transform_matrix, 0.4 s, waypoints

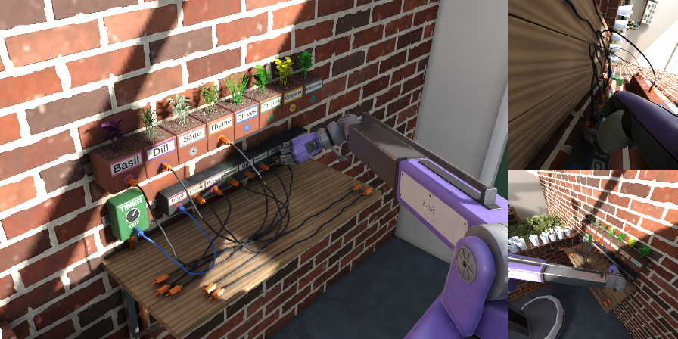R 809 -347 88, 86 12 -50, -13 99 0, 0, tips 18 43 120, 16 64 123, 7 33 75, -8 28 66, -17 31 57. Base. Camera -41 696 878, 58 -62 -53, -73 -68 0
matrix: -0.498 -0.134 0.857 0.809 -0.065 0.991 0.117 -0.347 -0.864 0.002 -0.503 0.088; gripper: 0.000; thumb: 0.018 0.043 0.120; index: 0.016 0.064 0.123; middle: 0.007 0.033 0.075; ring: -0.008 0.028 0.066; little: -0.017 0.031 0.057
base: 0.000 0.000 0.000

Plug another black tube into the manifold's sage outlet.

matrix: -0.497 -0.144 0.856 0.823 -0.069 0.990 0.126 -0.348 -0.865 0.004 -0.501 0.088; thumb: 0.022 0.080 0.094; index: 0.025 0.019 0.098; middle: 0.007 0.032 0.071; ring: -0.008 0.029 0.063; little: -0.016 0.031 0.058
base: 0.000 0.000 0.001
